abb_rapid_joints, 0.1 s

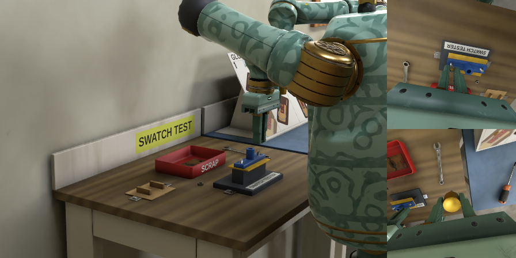R joints 122 64 -105 121 -113 110 -160, 406 -287 1061, 1 1 -100, 0 -100 -1, 37. L joints 117 -4 -111 102 127 -76 119, 350 -72 969, 0 0 -100, 3 100 0, 12. Torso joints 322. Base. Camera -387 1345 1387, 54 -81 -24, -83 -56 1
T_ROB_R: MoveAbsJ [121.6,64.1,-104.8,121.1,-113.1,109.7,-159.6], vmax, fine, tool0;
T_ROB_R: g_MoveTo 37.2;
T_ROB_L: MoveAbsJ [116.8,-3.9,-111.4,102.5,126.7,-76.4,118.9], vmax, fine, tool0;
T_ROB_L: g_MoveTo 11.9;
Set_torso [322.0];
Set_base [0.0,0.0,0.0];

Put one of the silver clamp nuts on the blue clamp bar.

T_ROB_R: MoveAbsJ [121.7,64.1,-104.8,121.1,-113.0,109.8,-159.7], vmax, fine, tool0;
T_ROB_R: g_MoveTo 32.0;
T_ROB_L: MoveAbsJ [116.2,-4.0,-111.7,102.2,126.0,-76.1,118.7], vmax, fine, tool0;
T_ROB_L: g_MoveTo 0.4;
Set_base [-0.1,0.0,0.0];
